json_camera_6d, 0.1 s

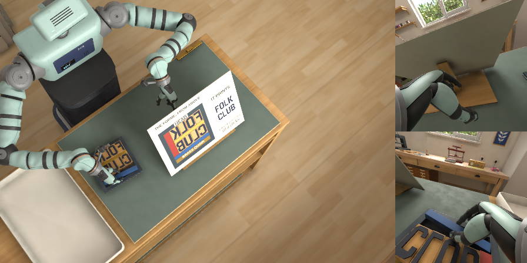R -329 186 1795, 40 2 92, 49 84 -23, 10, tips 15 23 104, 15 53 105, 5 38 52. L -133 -99 1795, -27 64 72, -86 -49 12, 41, tips 12 -3 104, 12 -77 105, 5 -36 62. Base. Camera 1814, 6 -34 -94
{"right": {"position": [-0.329, 0.186, 1.795], "rotation": [0.776, -0.537, -0.331, 0.486, 0.843, -0.230], "gripper": 0.010, "thumb": [0.015, 0.023, 0.104], "index": [0.015, 0.053, 0.105], "middle": [0.005, 0.038, 0.052]}, "left": {"position": [-0.133, -0.099, 1.795], "rotation": [-0.427, 0.588, -0.687, -0.864, -0.488, 0.119], "gripper": 0.041, "thumb": [0.012, -0.003, 0.104], "index": [0.012, -0.077, 0.105], "middle": [0.005, -0.036, 0.062]}, "base": [0.000, 0.000, 0.000]}

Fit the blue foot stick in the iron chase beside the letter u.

{"right": {"position": [-0.329, 0.182, 1.787], "rotation": [0.826, -0.445, -0.346, 0.461, 0.886, -0.039], "gripper": 0.020, "thumb": [0.013, 0.015, 0.104], "index": [0.014, 0.063, 0.105], "middle": [0.005, 0.037, 0.057]}, "left": {"position": [-0.133, -0.099, 1.795], "rotation": [-0.427, 0.588, -0.687, -0.864, -0.489, 0.118], "gripper": 0.041, "thumb": [0.012, -0.002, 0.104], "index": [0.012, -0.077, 0.105], "middle": [0.005, -0.036, 0.062]}, "base": [0.000, 0.000, 0.000]}
